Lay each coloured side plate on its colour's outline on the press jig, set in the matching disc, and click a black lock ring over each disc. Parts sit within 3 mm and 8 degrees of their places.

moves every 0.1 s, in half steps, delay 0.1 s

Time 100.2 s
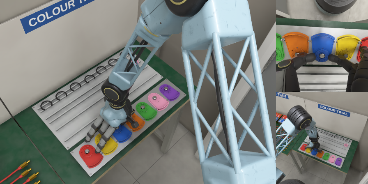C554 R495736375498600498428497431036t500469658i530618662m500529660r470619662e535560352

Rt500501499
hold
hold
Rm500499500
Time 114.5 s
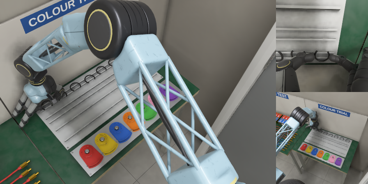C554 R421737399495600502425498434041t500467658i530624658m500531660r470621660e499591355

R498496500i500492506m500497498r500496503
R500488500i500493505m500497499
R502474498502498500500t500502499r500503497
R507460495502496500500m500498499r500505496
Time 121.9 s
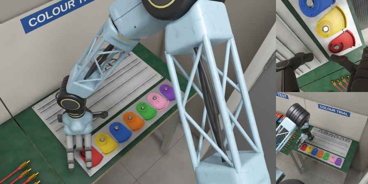C554 R461729363497600498508498400048t500463658i530624657m500535660r470624657e526562351

R459500572502540500500
R459500574500540500500
R459500574500538502500e488532517
R461500573502538502500e487532515
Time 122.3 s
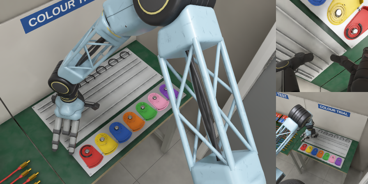C554 R453729378496600499480498402048t500463658i530624657m500535660r470624657e523568354

R461500573502540502500e479530510
R459500572502540500500e473532507
R459500574502538500500e471534507
R461500573500538500500e471536507
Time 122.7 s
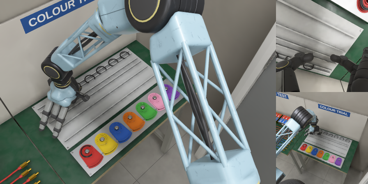C554 R445729393495600501453498412048t500463658i530624657m500535660r470624657e520575357

R461504573500540502500e469538507
R461508571502538502500e467544509
R466518559502532500500
R476524546502524500500
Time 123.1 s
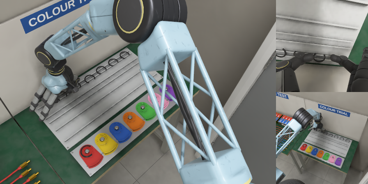C554 R437730407495600502431498427048t500463658i530624657m500535660r470624657e514583359

R486522525502514500500
R495512512
R500504502
R500502502
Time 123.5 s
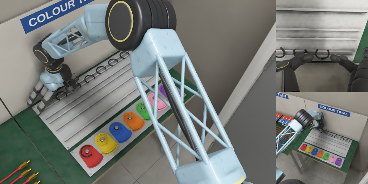C554 R434734412496600502425498434048t500463658i530624657m500535660r470624657e510590360

hold
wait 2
R498502498
R498506498
R498512498
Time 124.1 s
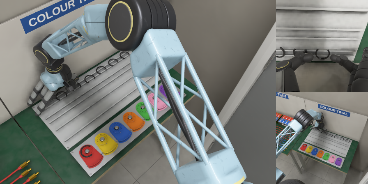C554 R434734412496600503425499433048t500463658i530624657m500535660r470624657e509590360

R498514498t500501500m500498500
R500512498t500505500m500495500
R500506500
Rm500495500
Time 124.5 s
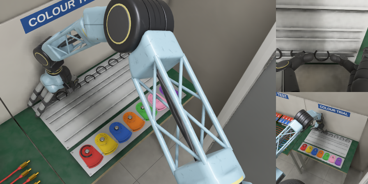C554 R434737412496600503425499433046t500464658i530624657m500533660r470624657e509592360

R500502500t500504500m500495500
Rt500502499i500499501m500497499r500499501
Rt500504499i500494505m500495498r500495504
Ri500493506r500493506
R500496498t500503499i500492506m500496498r500493506
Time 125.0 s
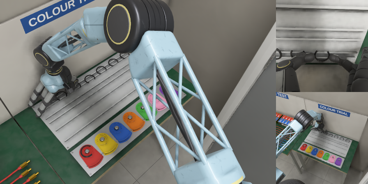C554 R434737412496600503425499433041t500467658i530621660m500531661r470622659e509592360

R500488498i500493505m500497499r500494505
R502474498r500494505
R506460497500498502500t500502499r500496503
R515460487500490502500i500501500m500498499r500499501
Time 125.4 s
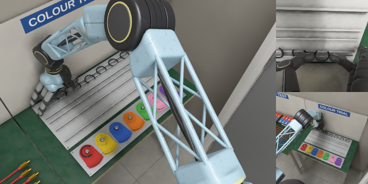C554 R434734412496600503425499433041t500467658i530614665m500531661r470614665e509590360

R529474471500480500500i500502499r500502499
R540490458500470498500r500503498
R549498446500464498500i500502498r500503498
R554500443500462500500r500504496
